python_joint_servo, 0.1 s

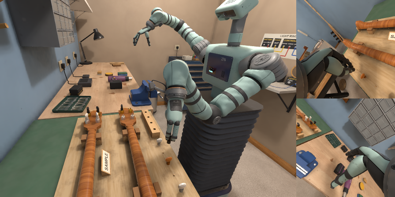R joints 149 93 -123 112 -103 77 -159, 465 -314 358, 0 0 -100, 100 0 0, 81, tips 13 -10 103, 18 89 104, 3 90 105. L joints 50 4 19 97 23 -157 109, 525 353 141, 0 0 -100, -27 -96 0, 4, tips 13 -29 105, 20 -45 106, 6 -47 105. Torso joints 280. Base. Camera 697 663 423, -26 -87 -42, -96 27 6
right.servo_j([2.605, 1.628, -2.149, 1.947, -1.802, 1.344, -2.781])
right.gripper.move(0.081)
right.move_thumb(0.013, -0.010, 0.103)
right.move_index(0.018, 0.089, 0.104)
right.move_middle(0.003, 0.090, 0.105)
left.servo_j([0.864, 0.077, 0.331, 1.691, 0.400, -2.740, 1.904])
left.gripper.move(0.004)
left.move_thumb(0.013, -0.029, 0.105)
left.move_index(0.020, -0.045, 0.106)
left.move_middle(0.006, -0.047, 0.105)
torso.move(0.280)
base.move(0.000, 0.000, 0.000)

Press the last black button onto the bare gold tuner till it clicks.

right.servo_j([2.605, 1.627, -2.148, 1.947, -1.801, 1.345, -2.781])
left.servo_j([0.858, 0.052, 0.234, 1.731, 0.490, -2.719, 1.804])
left.gripper.move(0.000)
left.move_thumb(0.014, -0.039, 0.102)
left.move_index(0.019, -0.040, 0.104)
left.move_middle(0.005, -0.043, 0.103)
